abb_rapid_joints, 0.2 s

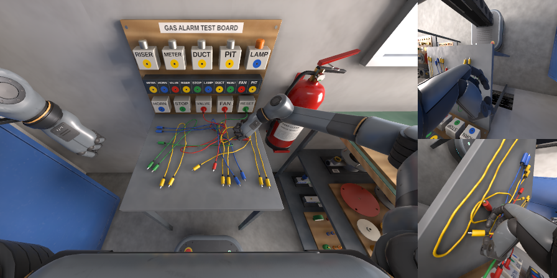R joints 65 66 -85 80 -40 49 9, 617 -145 784, 66 45 -60, -74 52 -42, 10, tips 17 28 107, 26 65 109, 6 44 75, -13 40 66. L joints 89 126 -90 125 -69 70 57, 407 372 945, 62 31 -73, 44 63 64, 6, tips 17 -30 107, 25 -62 109, 6 -44 75, -13 -40 67. Torso joints 531. Base. Head 0 50. Camera 127 0 1282, 65 0 -76, 0 -100 0
T_ROB_R: MoveAbsJ [64.7,65.9,-84.8,80.3,-40.5,49.0,8.5], vmax, fine, tool0;
T_ROB_R: g_MoveTo 9.8;
T_ROB_R: Set_thumb [17.2,28.1,107.4];
T_ROB_R: Set_index [25.6,64.9,109.3];
T_ROB_R: Set_middle [5.6,43.8,74.7];
T_ROB_R: Set_ring [-13.1,39.9,66.5];
T_ROB_L: MoveAbsJ [89.1,126.2,-90.2,125.2,-69.5,69.5,57.2], vmax, fine, tool0;
T_ROB_L: g_MoveTo 6.4;
T_ROB_L: Set_thumb [17.3,-30.0,107.3];
T_ROB_L: Set_index [25.3,-62.3,108.9];
T_ROB_L: Set_middle [5.6,-43.6,74.9];
T_ROB_L: Set_ring [-13.1,-40.1,66.9];
Set_torso [531.1];
Set_base [0.0,0.0,0.0];
Set_head [-0.1,49.8];

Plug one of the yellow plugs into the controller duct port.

T_ROB_R: MoveAbsJ [64.3,65.3,-84.4,79.6,-40.0,49.5,7.5], vmax, fine, tool0;
T_ROB_R: g_MoveTo 9.7;
T_ROB_R: Set_thumb [17.2,28.6,107.1];
T_ROB_R: Set_index [25.5,65.7,109.8];
T_ROB_R: Set_middle [5.6,44.1,74.4];
T_ROB_R: Set_ring [-13.3,40.2,65.8];
T_ROB_L: Set_thumb [17.9,-29.4,107.5];
T_ROB_L: Set_index [25.4,-62.2,108.9];
T_ROB_L: Set_middle [5.6,-43.5,74.3];
T_ROB_L: Set_ring [-13.2,-39.9,66.3];
